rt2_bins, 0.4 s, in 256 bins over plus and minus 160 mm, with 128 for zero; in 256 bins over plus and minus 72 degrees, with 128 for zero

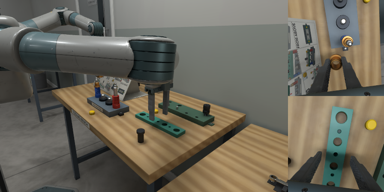R 571 -339 51, 0 0 -100, 99 11 0, 76. L 507 147 161, 0 0 -100, -100 -6 0, 29. Base. Camera 81 -902 399, 55 76 -33, 81 -59 0

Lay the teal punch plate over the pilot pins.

0 128 128 128 128 128 128 104 120 54 141 128 128 128 255 128 128 128
